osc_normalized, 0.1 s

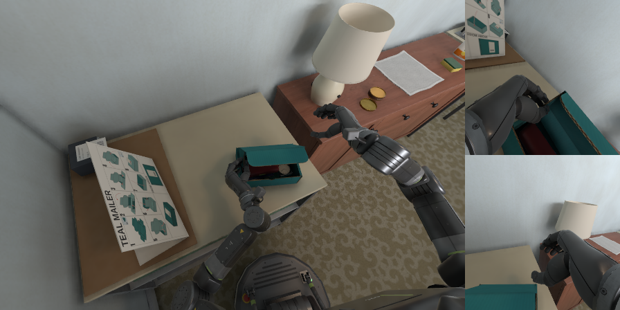R 551 -83 1110, 51 38 -77, 84 -43 34, 52, tips 15 13 124, 21 80 125, 4 81 125, -13 81 122, -28 83 109. L 554 145 936, 83 -50 -25, -52 -86 0, 0, tips 16 -38 124, 22 -52 125, 4 -53 126, -12 -54 121, -27 -50 110. Base. Camera 211 286 1629, 48 -14 -87, -23 -97 4

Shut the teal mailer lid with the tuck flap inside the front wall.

[0.025, 0.126, -0.049, -0.088, 0.086, 0.079, -0.09, 0.000, 0.000, 0.000, 0.000, 0.000, 0.000, 0.000, 0.000, 0.000, 0.000, 0.000, 0.000, 0.000, 0.000, 0.000, 0.003, 0.003, -0.002, 0.000, 0.000, 0.000, 1.00, 0.000, 0.000, 0.000, 0.000, 0.000, 0.000, 0.000, 0.000, 0.000, 0.000, 0.000, 0.000, 0.000, 0.000, 0.000, 0.000, 0.000, 0.000]
